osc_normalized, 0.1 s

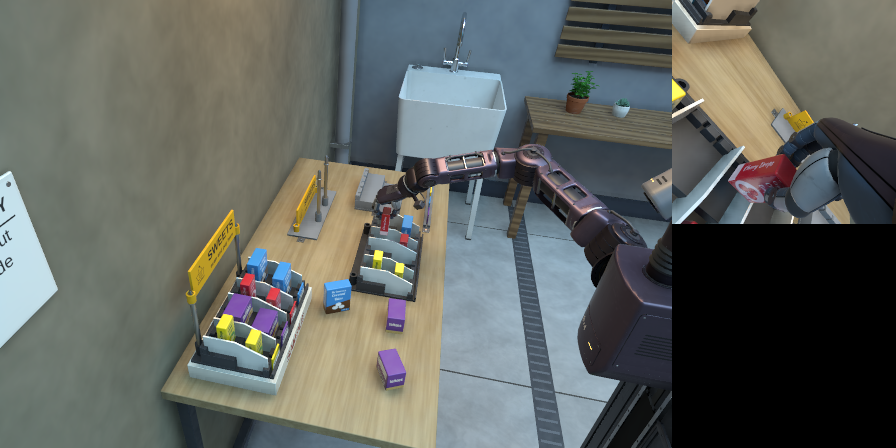R 584 -423 154, 0 -24 -97, 100 1 0, 19, tips 11 22 104, 20 54 105, 5 54 106, -9 36 47, -18 35 43. Base. Camera 497 768 965, 16 -80 -58, -97 -22 4

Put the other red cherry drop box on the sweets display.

[0.004, 0.003, -0.068, -0.005, 0.013, 0.014, 0.90, 0.000, 0.000, 0.000, 0.000, 0.000, 0.000, 0.000, 0.000, 0.000, 0.000, 0.000, 0.000, 0.000, 0.000, 0.000, 0.000, 0.000, 0.000]
